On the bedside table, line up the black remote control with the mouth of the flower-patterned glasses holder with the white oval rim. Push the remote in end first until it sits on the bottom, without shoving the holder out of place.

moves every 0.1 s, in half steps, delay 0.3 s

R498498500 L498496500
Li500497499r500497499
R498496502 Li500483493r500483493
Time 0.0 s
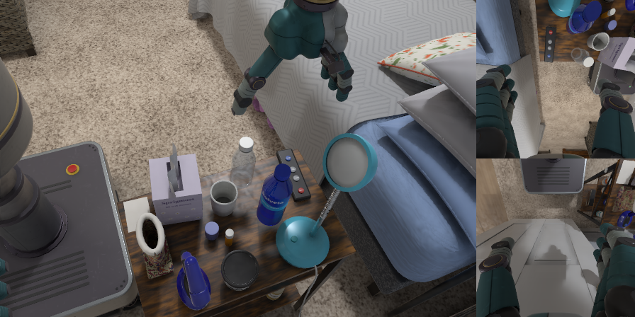C556 R396646278500600500594500535202t500381732i537616735m500616735r463616735e356455286 L541655400501600500407501464202t500620732i537383734m500383734r463383734e495465398

R496496503 Li500472487r500472487
L496496503i500463478r500463478
hold
Li500481485r500481485
hold
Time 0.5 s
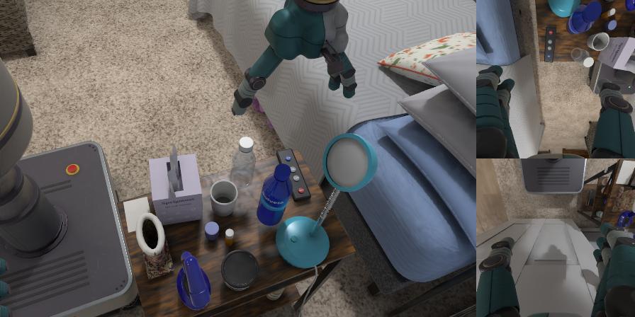C556 R396646278500600500594500535202t500381732i537616735m500616735r463616735e356455286 L542655399501600500407501464202t500620732i537361725m500383734r463361725e495465397

L498496500
Lt500499500m500501500
R485498496 L498496514498500498500t500494500m500506500
R466498489 L498496537493502497500t500489500m500512500
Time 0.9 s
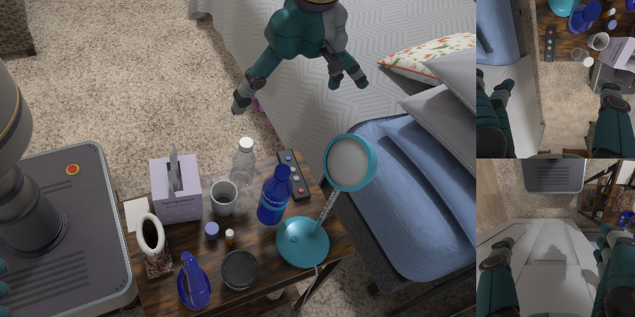C556 R396646278500600500594500535202t500381732i537616735m500616735r463616735e356455286 L541655400501600500407501464202t500620732i537338708m500383734r463338708e495465398

R445496483 L497498555489502498500t500489500m500512500
R427496477 L498498565485502496500t500490500m500511500e497510584
R417498473 L501500567485502496500t500493500m500511500e495514584
R418498469 L500504563485502494500t500494500m500511500e493518584
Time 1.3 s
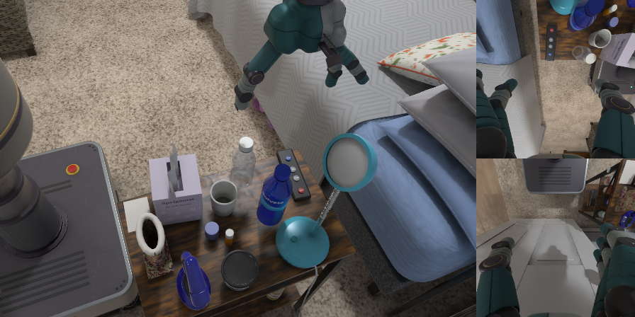C556 R392646276500600500594500535202t500381732i537616735m500616735r463616735e354454285 L541655404501600498406501465190t500611732i537337707m500393735r463336707e495465402

R416498471 L501508557485502494500t500494499m500511499e493524584
R418496471 L504508550485502494500t500493499m500511500
R416498471 L503512544485500494500t500492499m500512500
R418498471 L501516534485500494500t500491500m500513500
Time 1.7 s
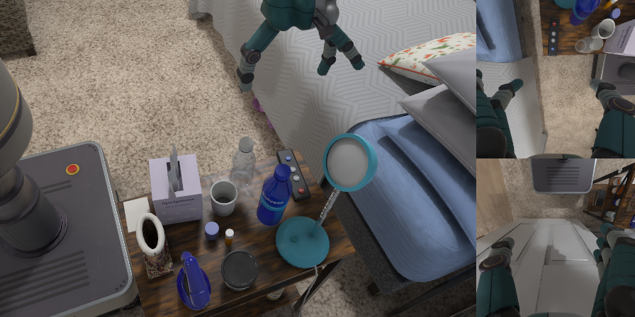C556 R376646271501600500594499535202t500381732i537616735m500616735r463616735e343453281 L542656416503599490406500467169t500603733i537336707m500405735r463336707e493467418

R418498471 L505522521485502494500t500491500m500512500e497538567
R418498471 L505526507485502494500t500491500m500512500e500542561
R418498471 L507532491485500494500t500491500m500512500
R418498471 L506540477487500494500t500490500m500512500
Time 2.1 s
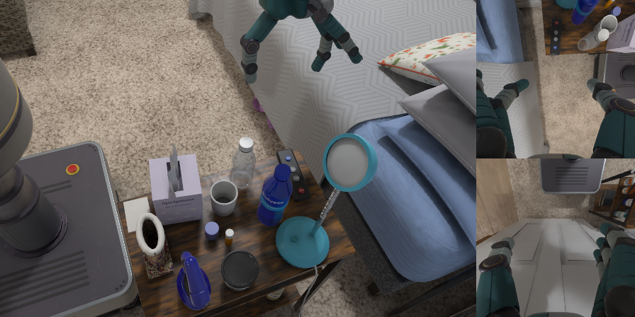C556 R357646263501600500593499536202t500381732i537616735m500616735r463616735e330452277 L543660425506598479405499469142t500593732i537336707m500422734r463336707e491473435

R418498471 L506544465487502494500t500490500m500510500
R420498470 L507544456489502494500t500489500m500505500
R419496473 L509542458489500494500t500489500m500503500
R418496471 L509544456487500494500t500490500
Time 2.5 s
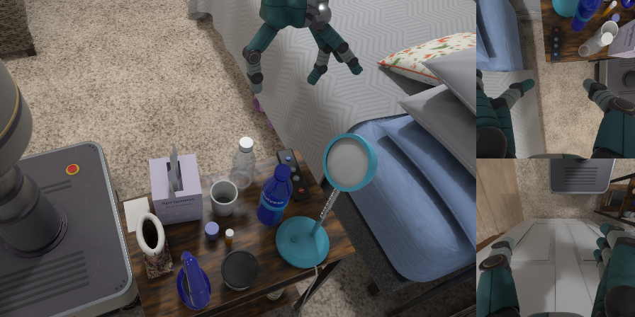C556 R339646257501600500593499536202t500381732i537616735m500616735r463616735e315452274 L545668422508595469404498471118t500582732i537336707m500436734r463336707e492482445

R431498475 L507544458487500494500t500490500
R446498482 L507546458489500494500t500499500m500502500
R468498489 L510546460489500494500t500494500i500504503m500512499r500504503
L509548466491500493500t500497500i500499500m500501500r500499500
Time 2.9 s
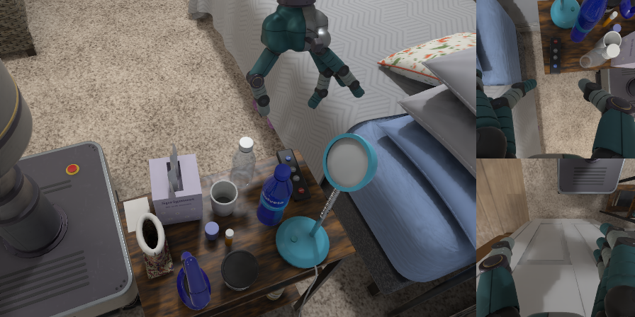C556 R322646250500600500593500536202t500381732i537616735m500616735r463616735e298453274 L547679412510591460404498473102t500570732i537336707m500440734r463336707e494495453

L506550475493500495500t500495500
L503548481493500497500i500498499m500498500r500498499
R496498501 L500544490495500497500t500497500m500497500
L497538496
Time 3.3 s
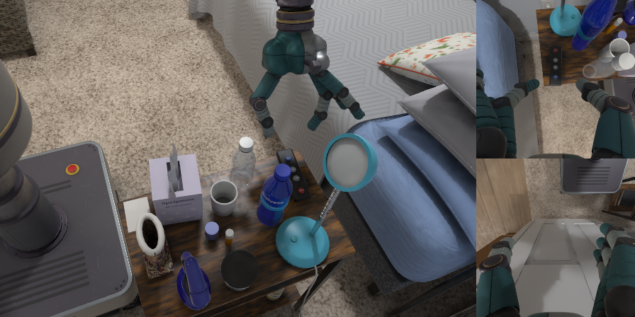C556 R316646248501600500594499535202t500381732i537616735m500616735r463616735e291454274 L550688404511588454403499474091t500566732i537338708m500447734r463338708e496509458

L496524499t500498500
hold
L498498500
hold
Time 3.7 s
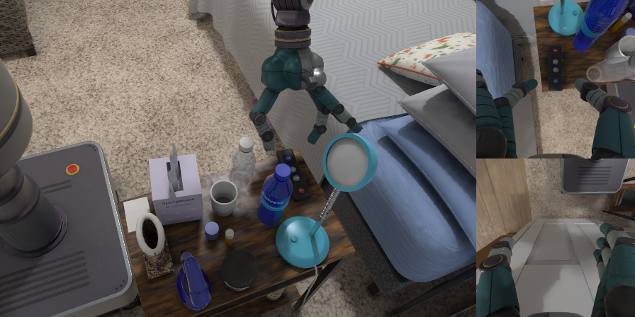C556 R316646248500600500594500535202t500381732i537616735m500616735r463616735e292454274 L550699401511586451403499475092t500563732i537336707m500442734r463336707e497522461

hold
hold
hold
R496496503 L496492503
R496494503
